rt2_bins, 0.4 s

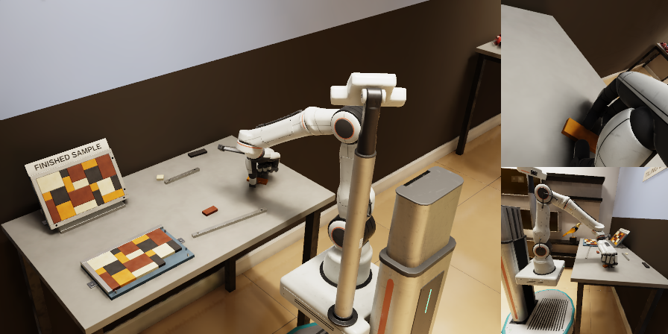R 550 -47 850, 3 -5 -100, 49 -87 6, 8, tips 24 44 154, 25 85 156, 9 61 95, -14 57 85, -30 57 76. Base. Camera -754 1153 1982, 64 -57 -52, -66 -75 2

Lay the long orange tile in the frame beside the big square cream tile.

0 127 129 134 128 128 129 255 128 128 128 128 128 128 128 129 125 128 129 125 127 129 126 128 128 128
